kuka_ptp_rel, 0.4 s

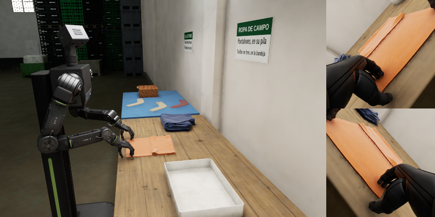R joints -29 11 -17 124 -5 -50 8, 329 -119 815, 11 3 -99, 96 24 11, 40, tips 12 13 104, 18 65 105, 4 65 105, -10 66 102, -23 68 92. L joints -24 23 -25 123 -6 -52 23, 336 127 815, 10 -3 -99, -96 24 -10, 40, tips 12 -12 104, 17 -65 105, 3 -66 105, -10 -66 102, -23 -67 92. Torso joints 813. Base. Camera 366 -1405 1470, 14 95 -28, 99 -15 -1

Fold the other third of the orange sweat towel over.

R: PTP_REL {A1 2.17, A2 2.03, A3 -1.80, A4 -1.03, A5 -0.68, A6 -0.72, A7 3.24}
R: GRIP(16.6)
R: SET_thumb({thumb_x 0.6, thumb_y 2.6, thumb_z 0.1})
R: SET_index({index_x 0.0, index_y -5.7, index_z 0.0})
R: SET_middle({middle_x 0.0, middle_y -5.9, middle_z 0.0})
R: SET_ring({ring_x 0.0, ring_y -6.6, ring_z 0.1})
R: SET_little({little_x -0.1, little_y -6.0, little_z 0.0})
L: PTP_REL {A1 1.20, A2 -0.37, A3 -0.20, A4 -1.01, A5 0.40, A6 -0.15, A7 -0.23}
L: GRIP(17.4)
L: SET_thumb({thumb_x 0.0, thumb_y -1.0, thumb_z 0.0})
L: SET_index({index_x 0.0, index_y 4.1, index_z 0.0})
L: SET_middle({middle_x 0.0, middle_y 5.5, middle_z 0.0})
L: SET_ring({ring_x 0.0, ring_y 6.1, ring_z 0.1})
L: SET_little({little_x -0.1, little_y 5.8, little_z 0.0})
SET_torso({t1 0.9})
